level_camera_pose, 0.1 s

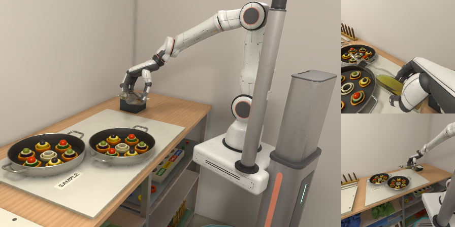R -136 424 1303, -8 94 -33, -98 -1 22, 54, tips 21 29 176, 30 104 178, 6 104 178, -18 104 173, -39 101 155. Base. Camera 599, 3 35 93, 100 -8 0
R466606576492594467402499522054t500500500i500500500m500500500r500500500l500500500 B500500500

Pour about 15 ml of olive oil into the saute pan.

R466606576493596473402499522039t501541488i500477494m500488496r500493499
